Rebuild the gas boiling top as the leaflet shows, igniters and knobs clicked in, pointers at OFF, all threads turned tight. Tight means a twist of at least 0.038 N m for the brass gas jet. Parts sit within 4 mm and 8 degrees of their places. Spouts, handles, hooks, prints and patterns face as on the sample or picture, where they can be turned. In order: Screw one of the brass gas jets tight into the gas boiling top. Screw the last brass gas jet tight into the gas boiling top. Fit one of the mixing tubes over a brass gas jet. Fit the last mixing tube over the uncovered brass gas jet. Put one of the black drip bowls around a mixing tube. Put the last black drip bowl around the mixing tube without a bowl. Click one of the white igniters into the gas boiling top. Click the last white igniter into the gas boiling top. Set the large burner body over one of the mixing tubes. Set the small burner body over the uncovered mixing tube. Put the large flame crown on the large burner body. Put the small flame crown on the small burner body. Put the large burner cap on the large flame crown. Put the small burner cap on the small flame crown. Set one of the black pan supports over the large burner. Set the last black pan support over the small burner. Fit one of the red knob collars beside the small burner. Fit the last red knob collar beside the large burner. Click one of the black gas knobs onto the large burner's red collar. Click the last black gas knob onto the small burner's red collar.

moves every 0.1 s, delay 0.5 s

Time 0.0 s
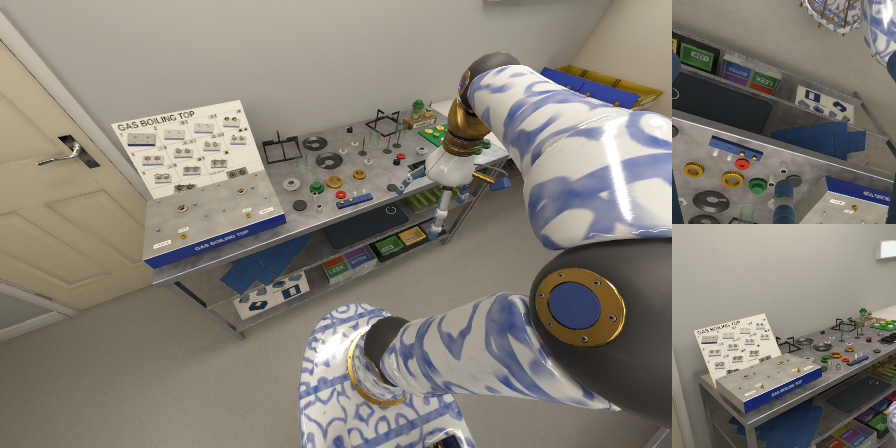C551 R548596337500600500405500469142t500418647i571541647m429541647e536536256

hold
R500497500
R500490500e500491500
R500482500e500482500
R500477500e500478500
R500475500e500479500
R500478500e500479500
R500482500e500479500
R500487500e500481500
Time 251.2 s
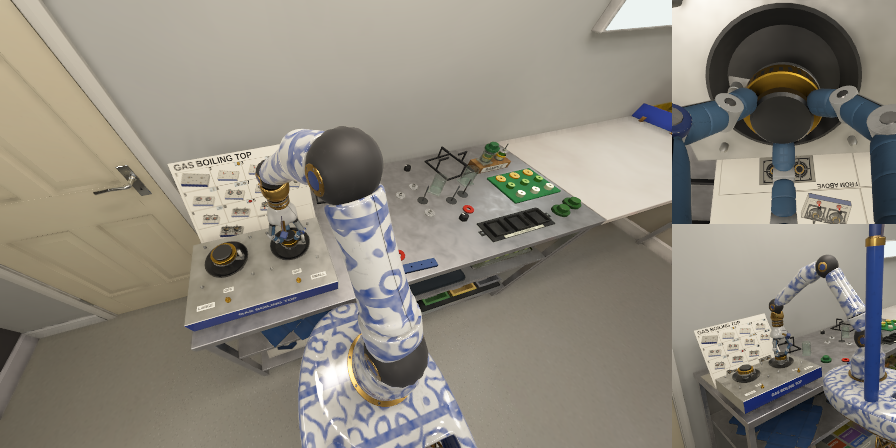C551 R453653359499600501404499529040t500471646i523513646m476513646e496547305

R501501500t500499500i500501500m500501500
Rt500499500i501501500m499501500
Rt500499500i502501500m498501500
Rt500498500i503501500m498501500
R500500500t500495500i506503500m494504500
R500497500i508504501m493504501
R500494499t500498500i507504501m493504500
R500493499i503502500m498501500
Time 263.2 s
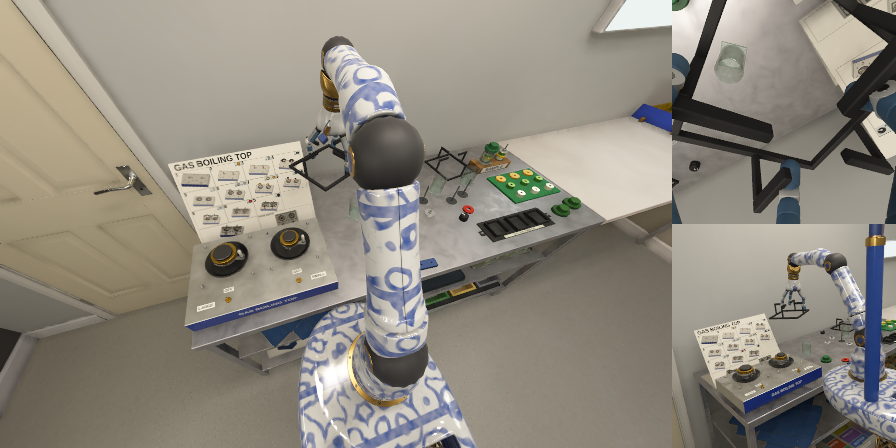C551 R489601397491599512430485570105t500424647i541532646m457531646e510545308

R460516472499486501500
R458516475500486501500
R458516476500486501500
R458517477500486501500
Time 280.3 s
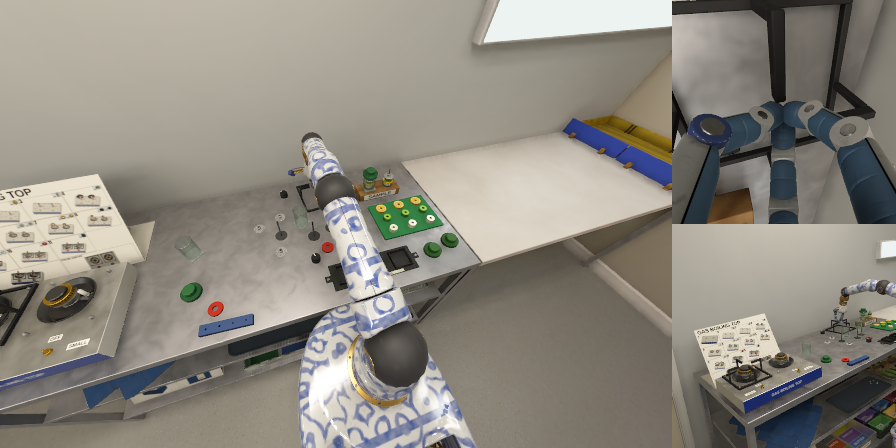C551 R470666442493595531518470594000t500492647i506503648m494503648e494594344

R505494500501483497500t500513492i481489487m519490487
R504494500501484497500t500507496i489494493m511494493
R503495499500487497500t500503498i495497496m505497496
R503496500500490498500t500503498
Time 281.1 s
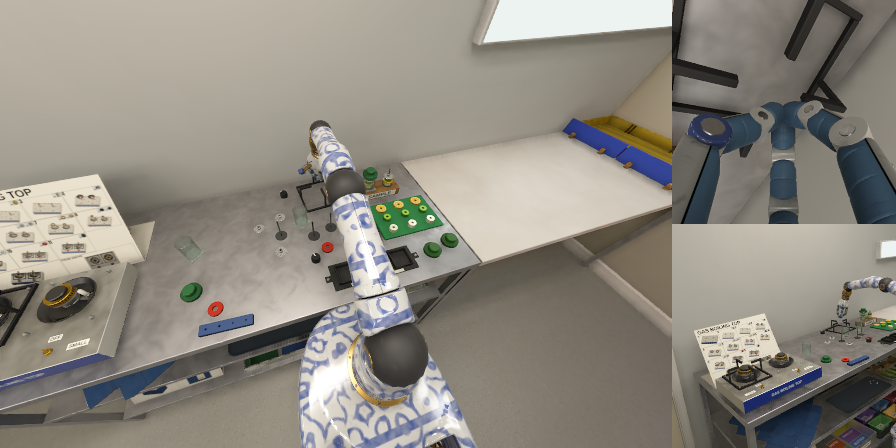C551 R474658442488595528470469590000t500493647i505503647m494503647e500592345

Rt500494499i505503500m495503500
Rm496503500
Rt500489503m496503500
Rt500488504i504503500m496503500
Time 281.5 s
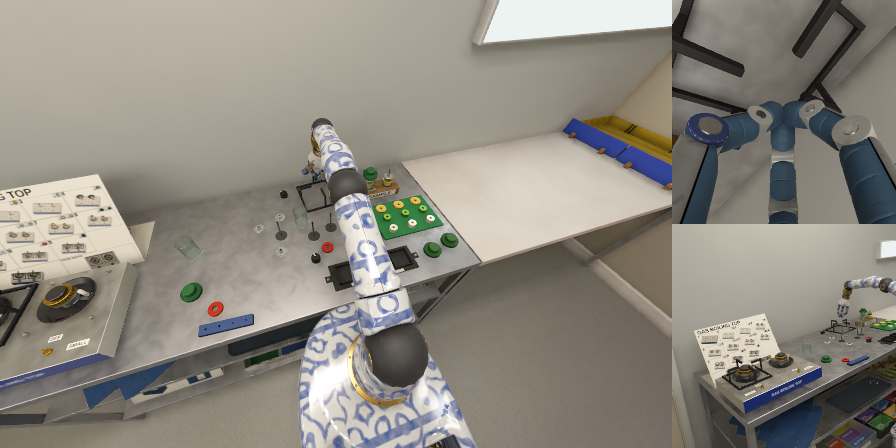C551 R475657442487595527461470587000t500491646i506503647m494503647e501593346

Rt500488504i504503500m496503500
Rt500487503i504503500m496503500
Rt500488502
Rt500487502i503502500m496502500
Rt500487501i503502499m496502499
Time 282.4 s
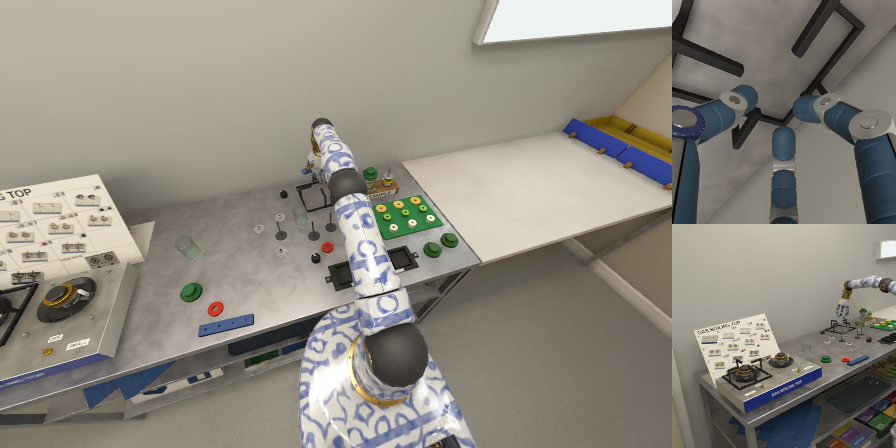C551 R475656442487595527461470587027t500468651i515508647m486508646e501593346

Rt500496498i504503500m495503500
Rt500496498i505503500m494503501
Rt500487498i505503501m494504501
Rt500487498i506503501m494504501
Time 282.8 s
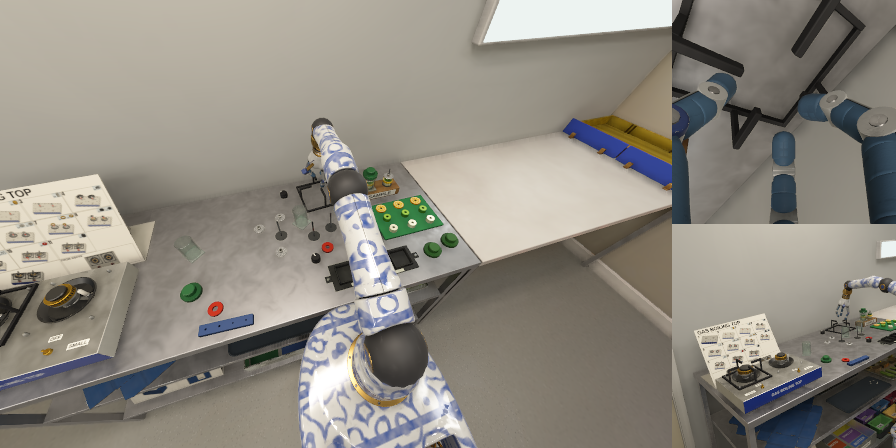C551 R475656442487595527461470587044t500451652i518510646m482510646e501593346

Rt500487497i506503500m494503500
Rt500488496i505503500m494503500
Rt500488496i505503500m494503500
Rt500488495i506503500m494504500
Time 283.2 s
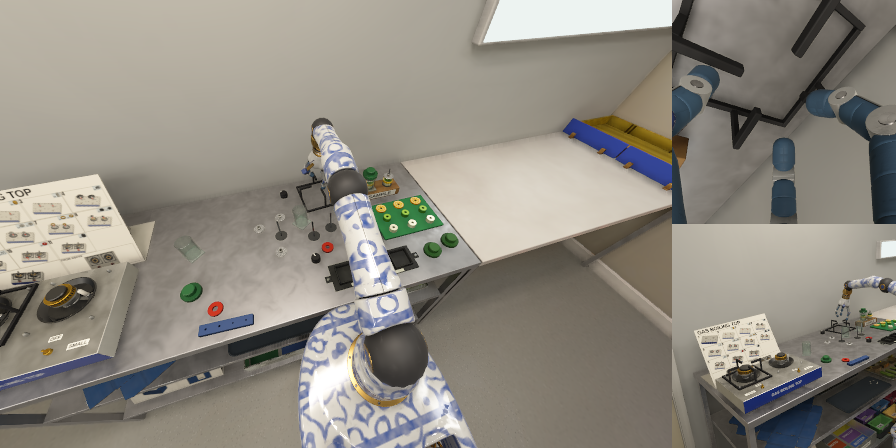C551 R475656442487595527461470587059t500442651i523513647m476513646e501593346

Rt500488495i506503500m494504500
Rt500488494i506503499m494503499
Rt500490495i506504499m495503499
Rt500492496i506504500
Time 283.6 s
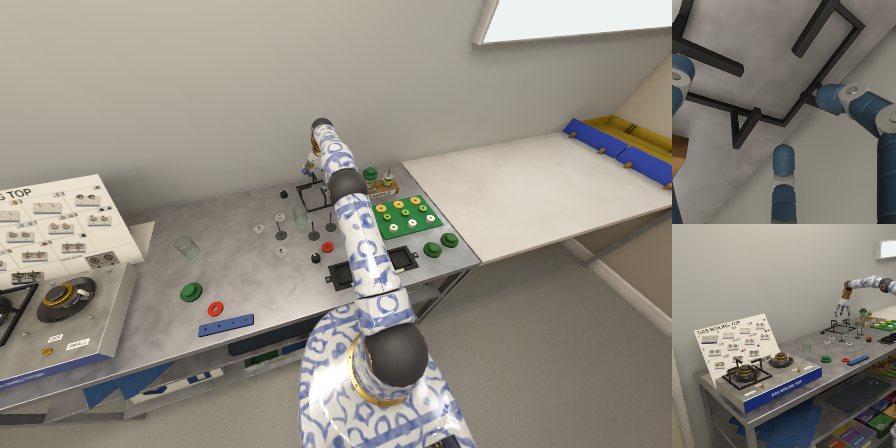C551 R475656442487595527461470587079t500426648i529517647m469518647e501593346

Rt500495497
R500501500t500491494i502501500
R500507499500501500500t500492495
R500513499500502500500t500494496
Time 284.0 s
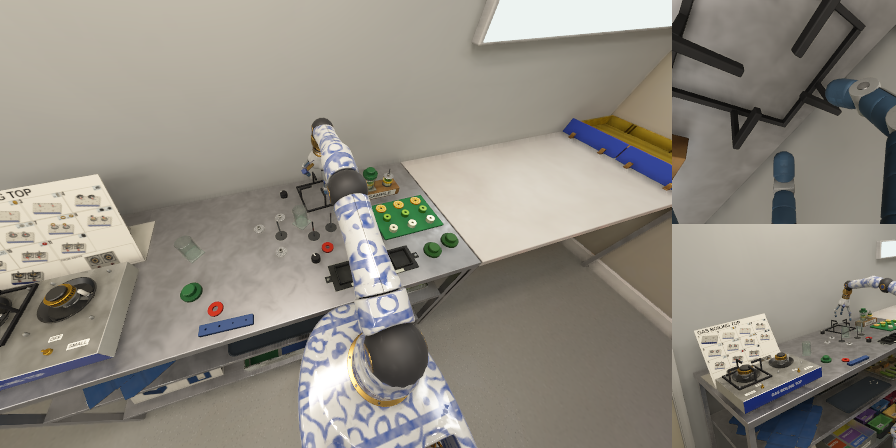C551 R475656442487595527461470587103t500409641i537521647m461522647e501593346

R500518499499502499500t500495496
R501522499499503499500t500496497
R500523499
R500523499499501500500
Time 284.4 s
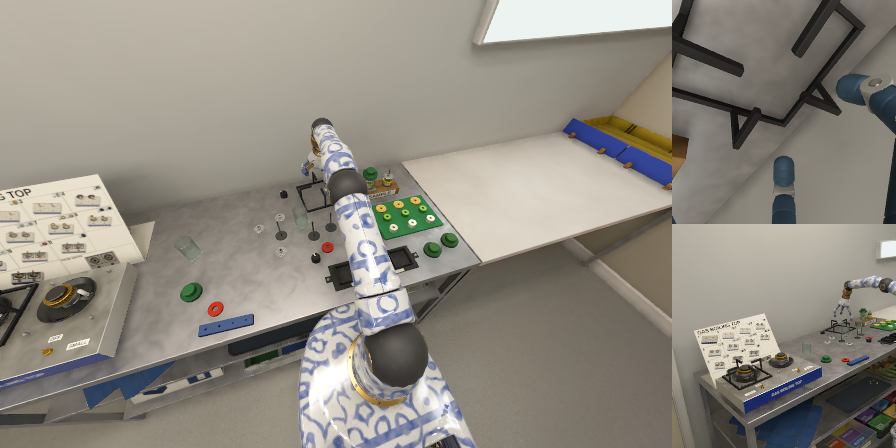C551 R475657442487595527461470587116t500399635i542524647m458524646e501593346

R500519500t500501500
R501515500
R501508498t500502501
R501502496t500502501
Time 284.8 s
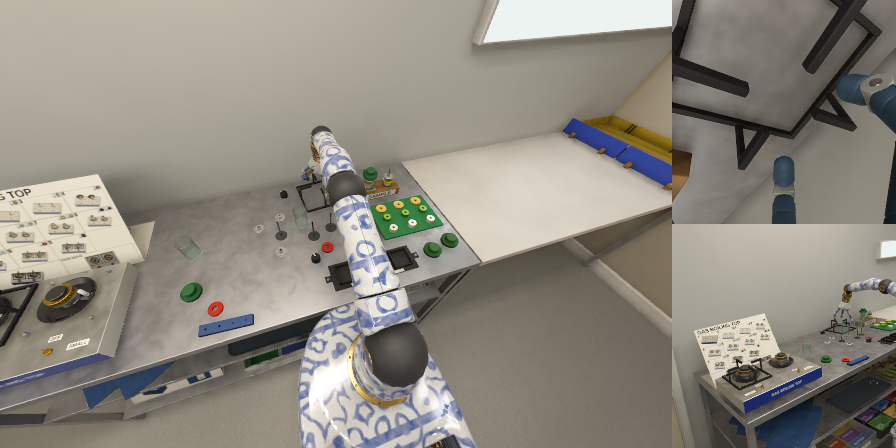C551 R475664441489596527464471589122t500391630i542524647m458524646e500595346

Rt500502501
hold
Rm499500501
hold
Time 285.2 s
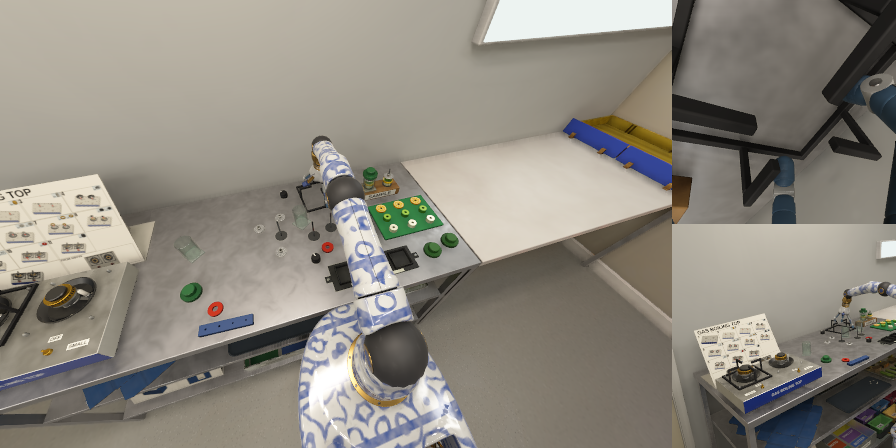C551 R475673441489596526465472589122t500391629i542524647m458524646e500599347

Rt500519513
Rt500527516m501500500
Rt500525513
Rt500522508m501499499
Rt500526507i500497500m500496499
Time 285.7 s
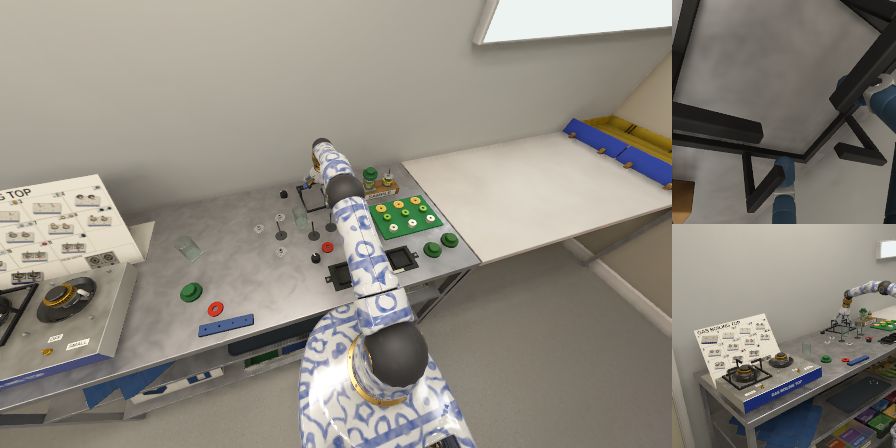C551 R475674440489596526465472589120t500393631i542524647m458525647e500597347

Rt500531507i500494500m500492499
Rt500534506i500488499m501487498
Rt500535505i500482499m501481498
Rt500535505i498480499m504479499
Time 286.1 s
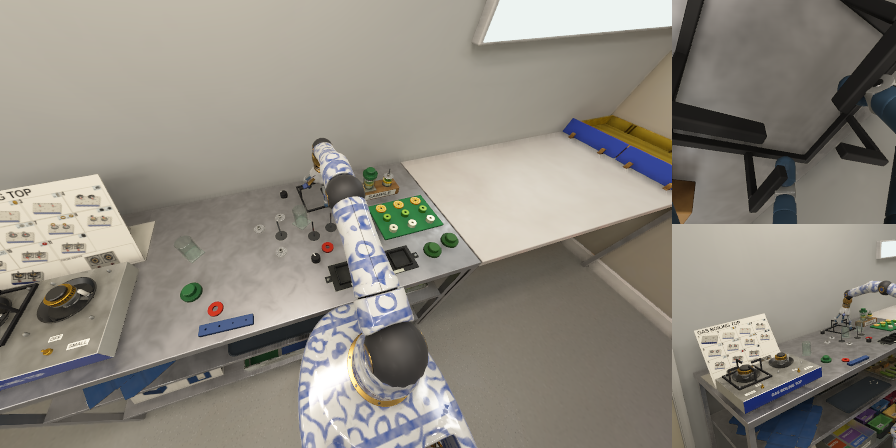C551 R475674440489596526465472589108t500414644i542526647m458527647e500597347

Rt500536505i496479499m506478499
hold
hold
hold
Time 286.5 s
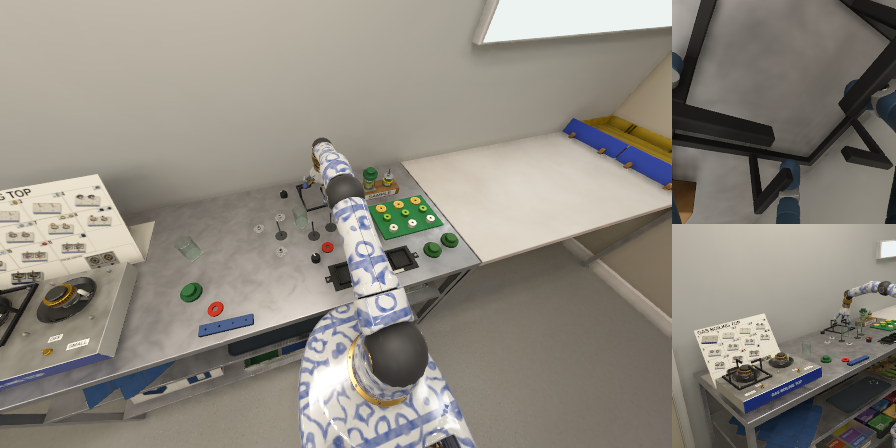C551 R475674440490596525465473590107t500421646i542531646m457531646e500597347

hold
R500499501
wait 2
R500490501
R500479501
R499464500502499500500
R499452497501496500500
R494448489500491499500
R488451481499487498500
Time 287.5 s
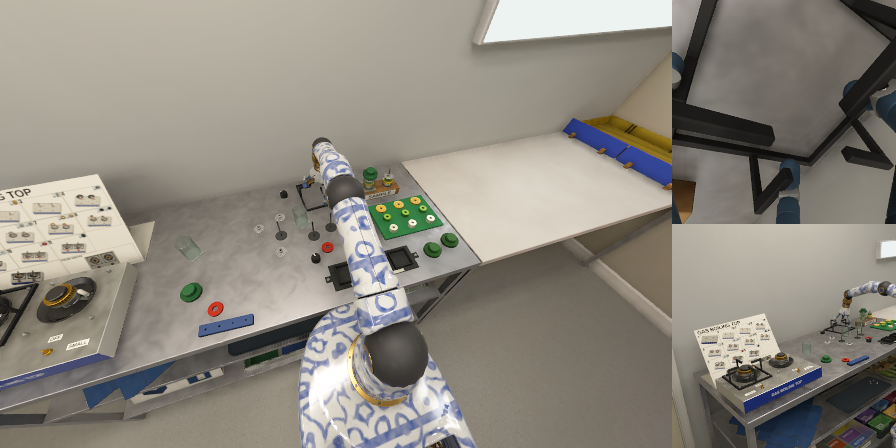C551 R475674440490596525465473590106t500421646i542530646m458530646e500598347

R481459471498484498500
R477466464498483499500
R474473459498483499500
R472477457499483499500
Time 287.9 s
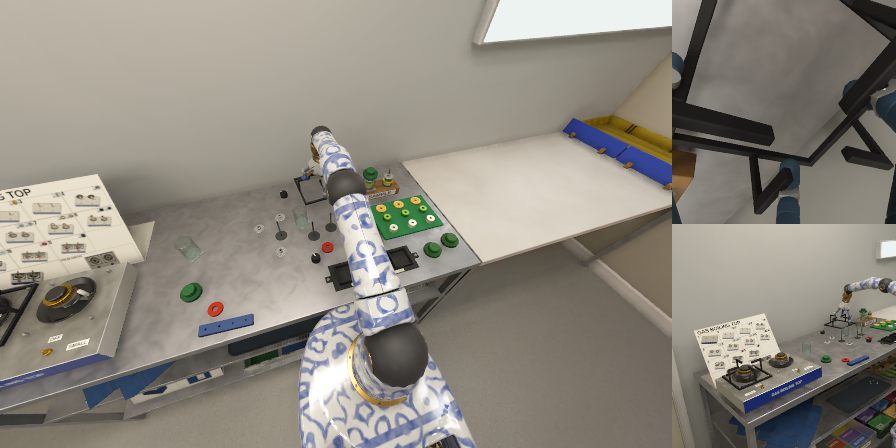C551 R475663440489596526463472589105t500421646i542530646m458530646e500591345

R471482456499484499500
R471485455498484499500
R471488455498483499500
R471490455499483500500
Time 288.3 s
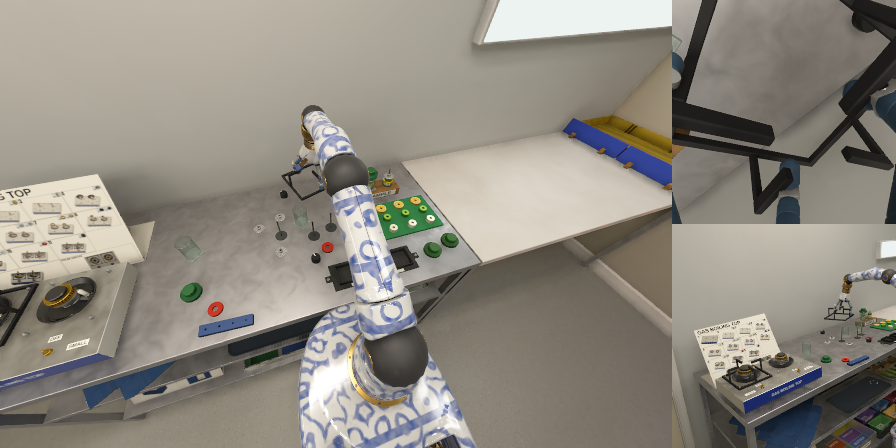C551 R467643428486597521442475578105t500421646i542530646m458530646e499576337

R470492455499484500500
R470493455499484500500
R470494455499483501500
R471493455499483501500
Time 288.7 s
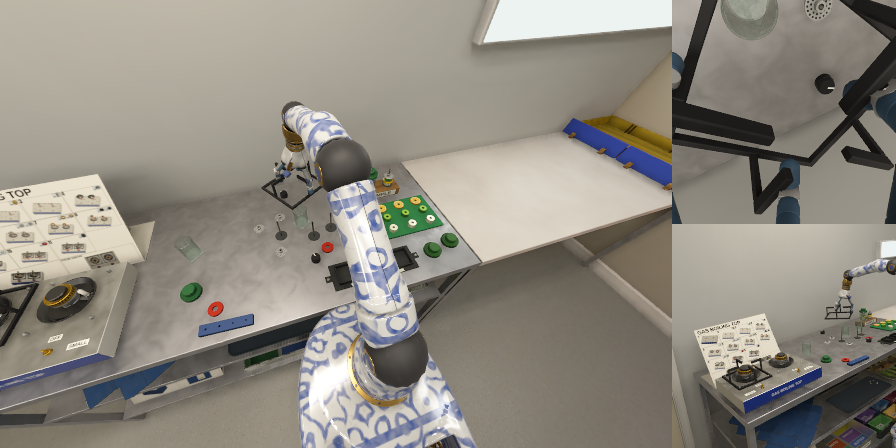C551 R454635409484597515424478561105t500421646i542530646m458530646e497562325

R472493457499483501500
R472495458499483501500e494493485
R476495462499483501500
R479495468499483502500
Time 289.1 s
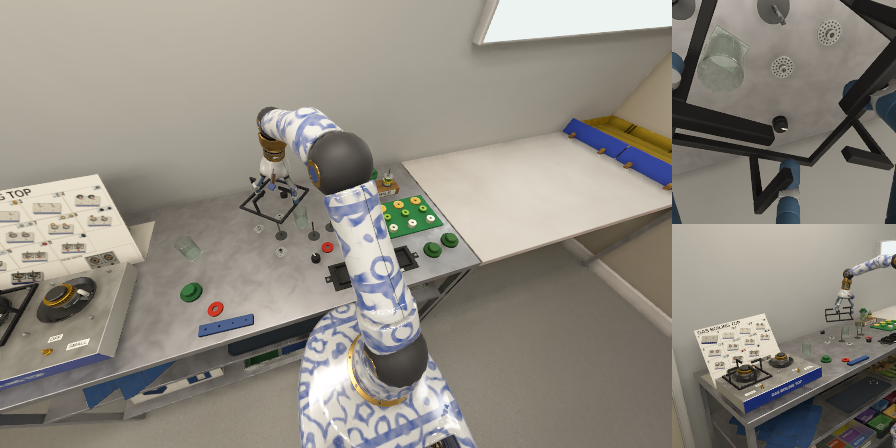C551 R443632391482598511412479543105t500421646i542530646m458530646e496553315

R486496479499485502500
R493497489500489502500
R498498496
R500498499500499501500
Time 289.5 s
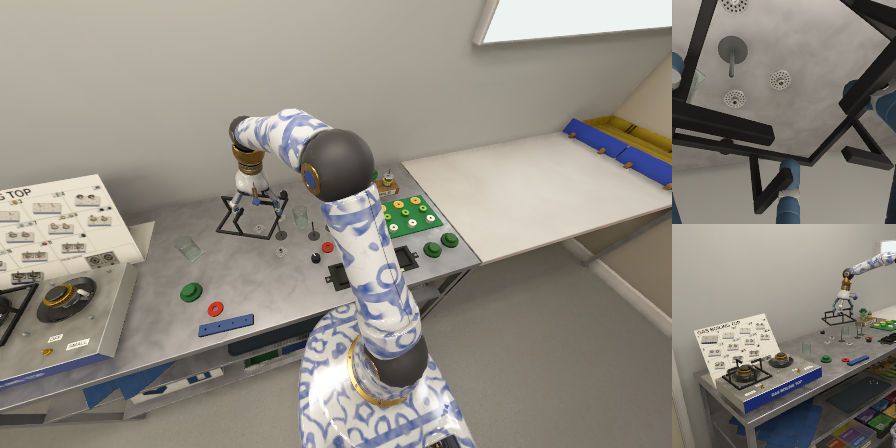C551 R428630369479598504404478515105t500421646i542530646m458530646e494549308

hold
hold
hold
hold
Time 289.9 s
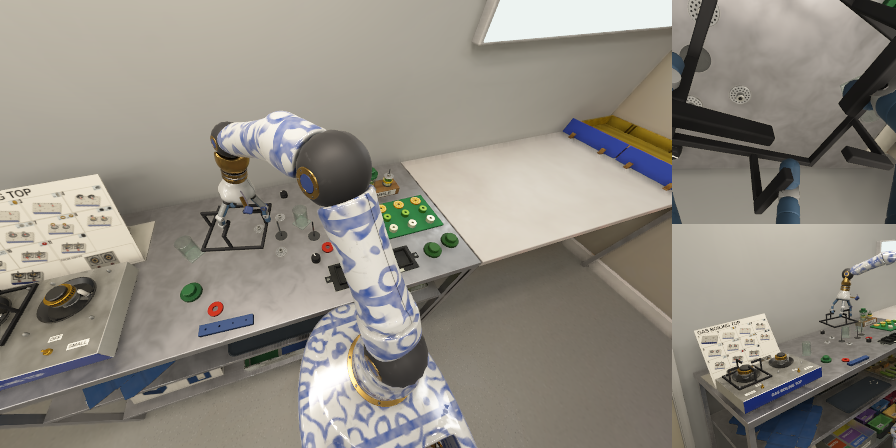C551 R421629359477597499403477495105t500421646i542530646m458530646e494548306

R501498499
hold
R501498499
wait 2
B500501500
B500505500
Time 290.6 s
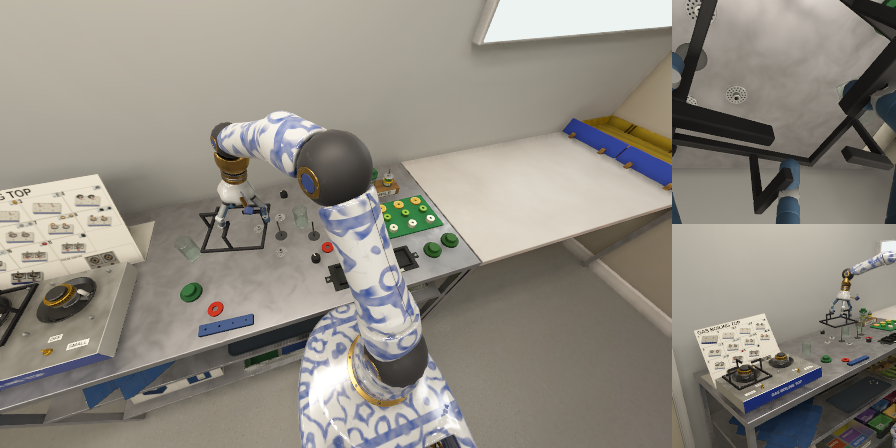C551 R421629358476597499403476493105t500421646i542530646m458530646e494548306

B500509500
B500514500
B500519500
B500524500
B499528500
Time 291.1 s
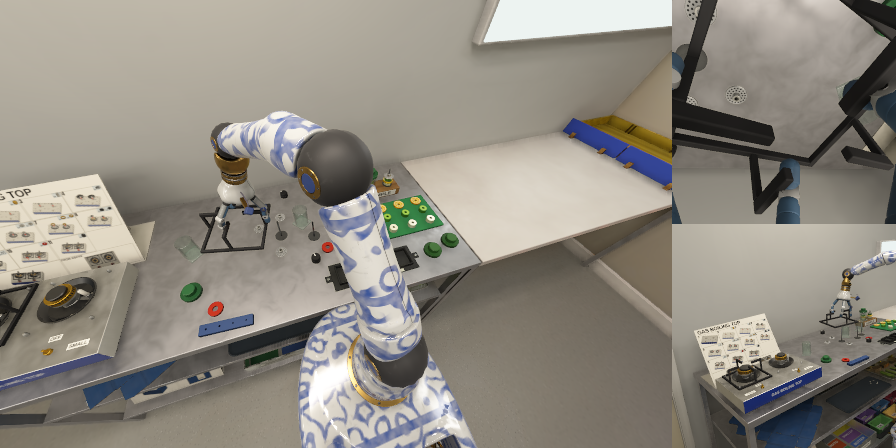C551 R421629358476597499403476493105t500421646i542530646m458530646e494548305

B499532499
B500536499
B500539500
B499543500
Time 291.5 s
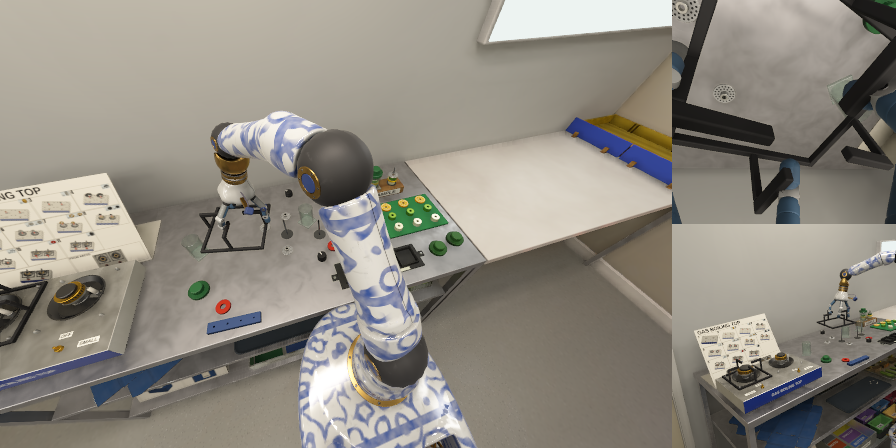C551 R421629358476597499403476493105t500421646i542530646m458530646e495548306

B499545499
B500547499
B500549500
B499550500
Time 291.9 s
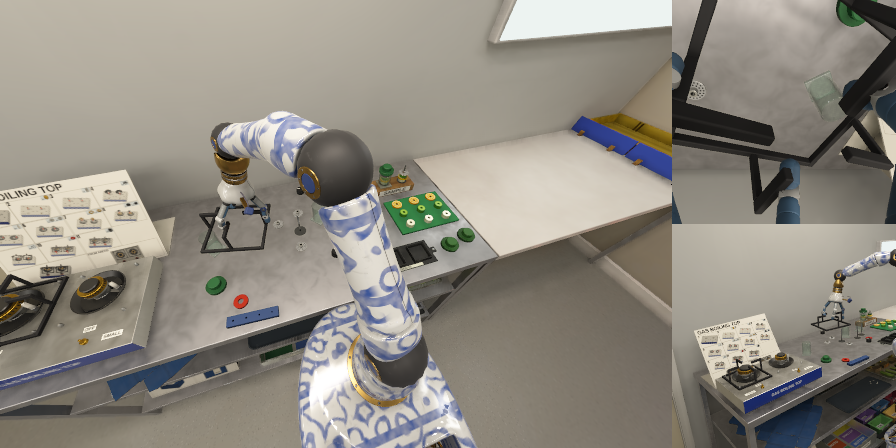C551 R421629358476597499403476493105t500421646i542530646m458530646e496548306

B499551500
B500551499
B500551499
B499550499
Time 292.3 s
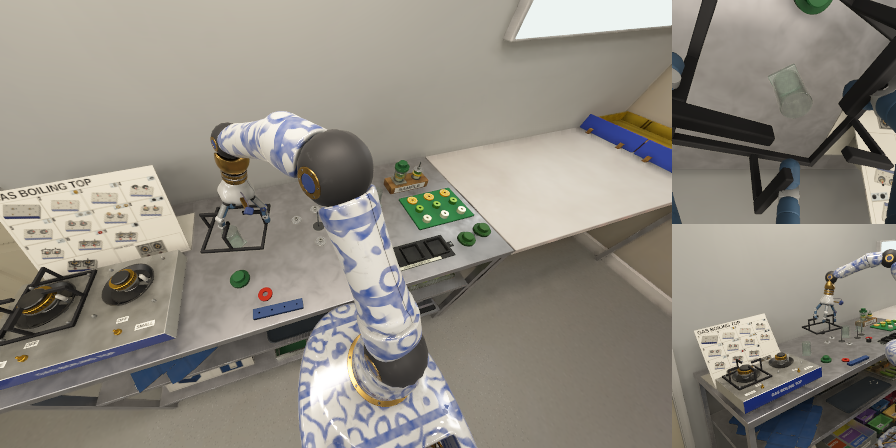C551 R421630358476597499403476493105t500421646i542530646m458530646e496548306

B499550500
B499548500
B500546500
B500544499
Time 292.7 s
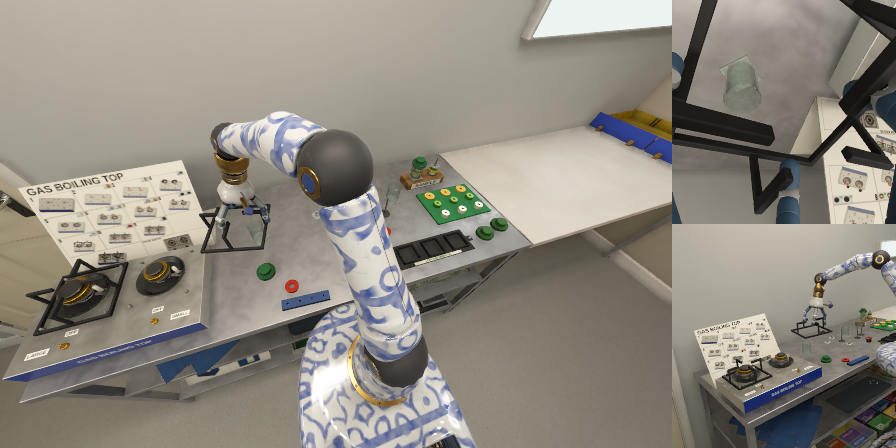C551 R421630358476597499403476493105t500421646i542530646m458530646e497548306

B500540499
B499537500
B499534500
B500530500
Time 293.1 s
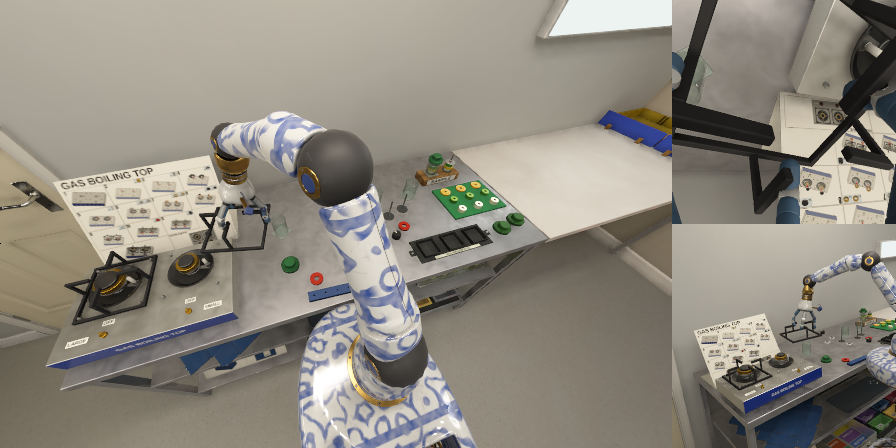C551 R421630358476597499403476493105t500421646i542530646m458530646e494548306

B500526500
B500521500
B500516500
B500512500
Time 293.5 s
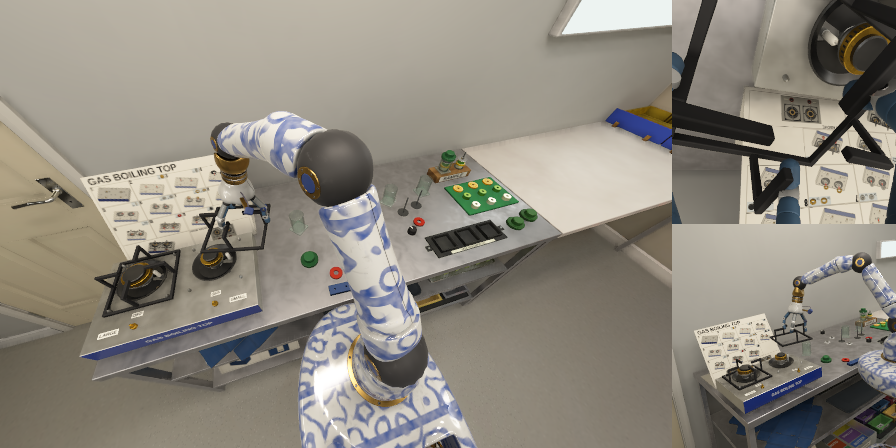C551 R421630358476597499403476493105t500421646i542530646m458530646e496548306

B500507499
hold
hold
hold
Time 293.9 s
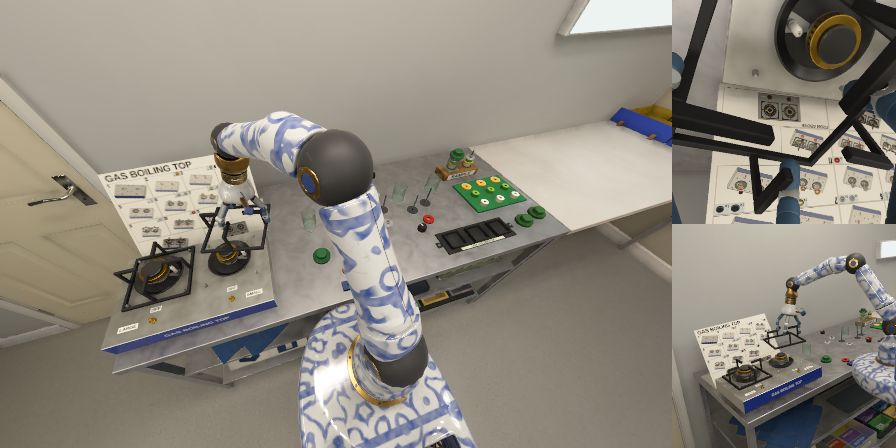C551 R421630358476597499403476493105t500421646i542530646m458530646e494548306

hold
hold
hold
R498502497500497501500
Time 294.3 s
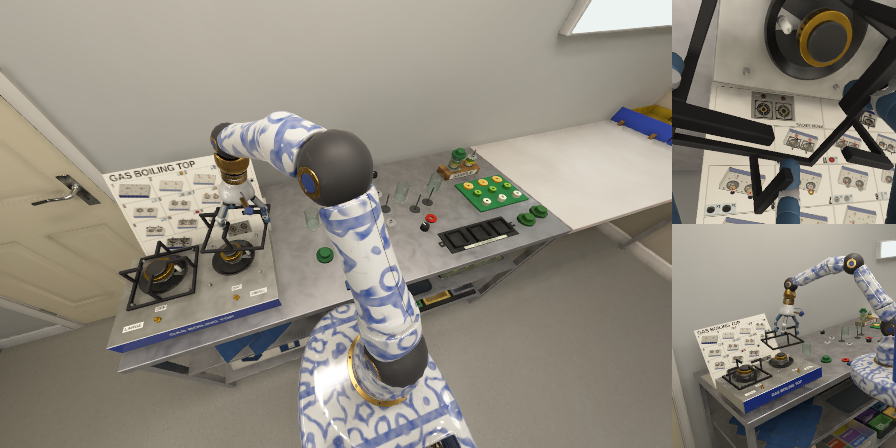C551 R421630358476597499403476493105t500421646i542530646m458530646e494548305

R495508492500494501500
R491516486500492501500
R488523481499491502500
R487527480499491502500
R488526482500491502500
